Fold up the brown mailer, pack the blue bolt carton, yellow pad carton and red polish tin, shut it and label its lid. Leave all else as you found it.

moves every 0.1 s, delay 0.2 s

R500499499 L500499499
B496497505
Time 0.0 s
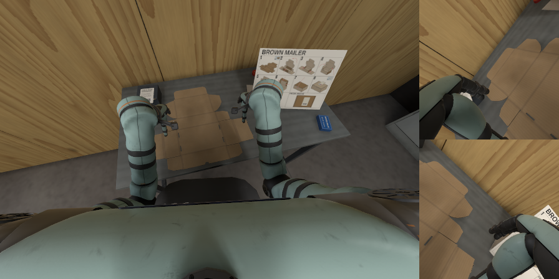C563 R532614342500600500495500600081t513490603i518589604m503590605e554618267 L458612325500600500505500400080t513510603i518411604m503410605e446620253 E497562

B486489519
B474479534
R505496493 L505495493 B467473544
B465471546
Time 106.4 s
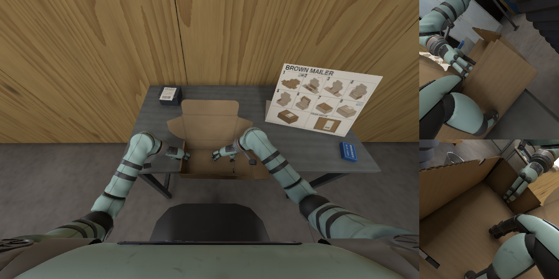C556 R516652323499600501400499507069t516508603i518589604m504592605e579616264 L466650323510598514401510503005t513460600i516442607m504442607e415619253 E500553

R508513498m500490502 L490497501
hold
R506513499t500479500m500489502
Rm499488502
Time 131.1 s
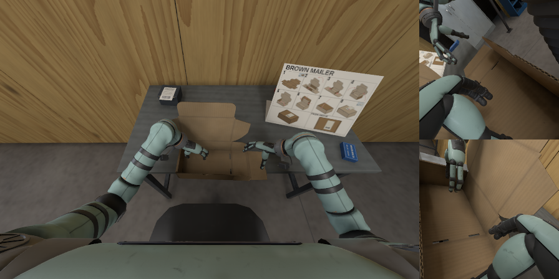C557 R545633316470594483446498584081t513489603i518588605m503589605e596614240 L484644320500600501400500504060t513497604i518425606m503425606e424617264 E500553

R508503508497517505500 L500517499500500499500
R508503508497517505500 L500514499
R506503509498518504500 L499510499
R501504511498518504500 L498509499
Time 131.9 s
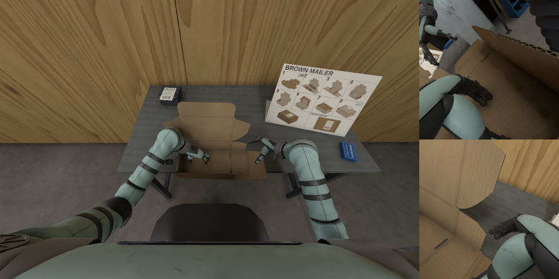C556 R546637328450587499499500600081t513489603i518588605m504589605e580621236 L485652321501600500400501504060t512498604i518425605m503426605e426618263 E500553

R497500502500501500500
hold
Lt500498500m500497501
hold
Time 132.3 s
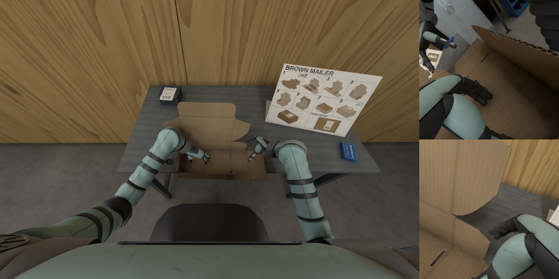C556 R543638330450586502504500600081t513489603i518588605m504589605e577622237 L485652321501600500400501504060t513498605i518424605m503426605e426618263 E500553

Lm500496501
R499499502 Li499500499
hold
Lt500497501
Lm501496502
Li500500501
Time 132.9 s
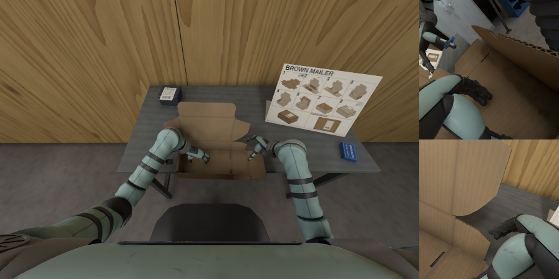C556 R543638330450586502504500600081t513489603i518588605m504589605e577622237 L485652321500600500400500504060t513497605i517424605m503425605e426618263 E500553

Lm501495502
Lt500497500
hold
Lm500495501
hold
R498501499 Lm500495501
R490505493499499500500 Li501500500
R485508487497497500500
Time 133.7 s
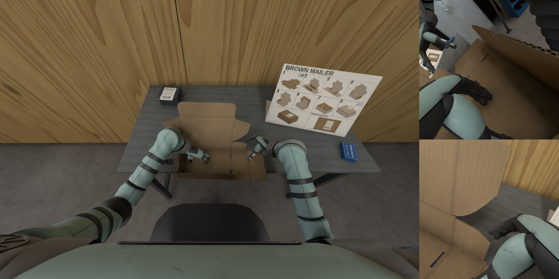C556 R543638330450586502504500600081t513489603i518588605m504589605e577622237 L485652321501600500400501504060t513497604i517424606m504425605e426618263 E500553

R490504482495492499500 Lm500494502
R496499479493487498500
R497498479495484498500
R495499483499483498500
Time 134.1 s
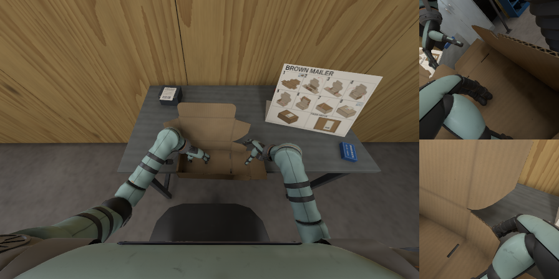C556 R539641323451587493495505600081t513489603i517589604m504589605e579622235 L485652321501600500400501504060t513497604i518424606m504425605e427618263 E500553

R493500487504483498500e508498498
R493502491508484498500i501500500e503499495
R492503494509484499500e503499496
R490503495509484499500
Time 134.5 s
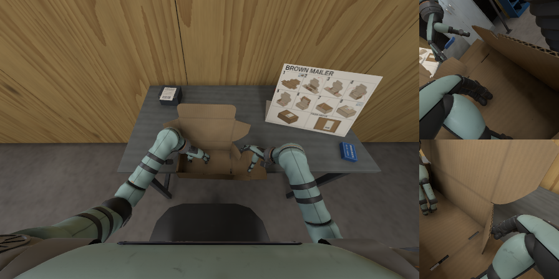C556 R537641316458589483471504596081t513489603i517589604m504589605e583620234 L485652321501600500400501504060t513497604i518424606m504425605e426618263 E500553

R485502497509484499500 Lm500493501
R486501500507486499500
R508499502502493498500
R529497501498501496500i501502499
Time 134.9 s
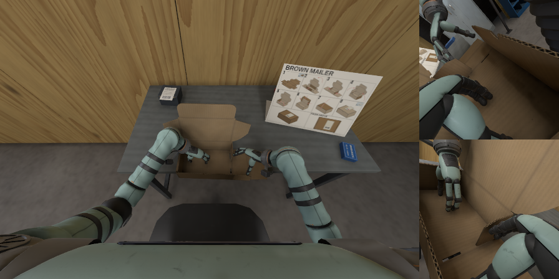C556 R532642314463592487449492585081t513489603i517588605m504589605e584620235 L485652321501600500400501504060t513497604i518424606m503425605e426618263 E500553

R530496499497509496500e511495491
R521498497497515497500e498500484
R513499494497518498500e492503480
R508500490497518498500i500503499e488503477 Lt500497501
